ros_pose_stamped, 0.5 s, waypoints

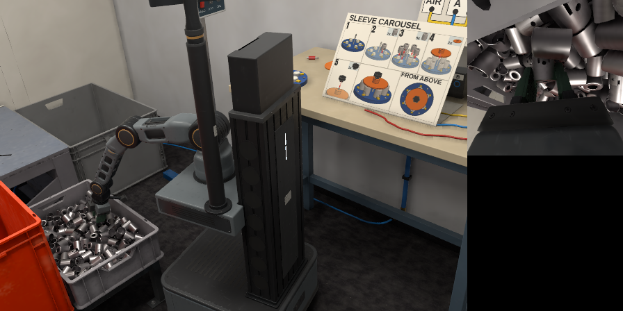R 641 100 357, 34 5 -94, -85 44 -28, 33. Base. Camera -794 1131 1543, 49 -72 -50, -85 -51 -9
pose: {position: {x: 0.6409, y: 0.0997, z: 0.3565}, orientation: {x: -0.523, y: 0.834, z: -0.068, w: 0.160}}
gripper: {position: 0.0327}
base: {forward: 0.0000, left: 0.0000, turn_left: 0.000}

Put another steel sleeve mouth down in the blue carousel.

pose: {position: {x: 0.6296, y: 0.1030, z: 0.4275}, orientation: {x: -0.528, y: 0.832, z: -0.068, w: 0.157}}
gripper: {position: 0.0008}
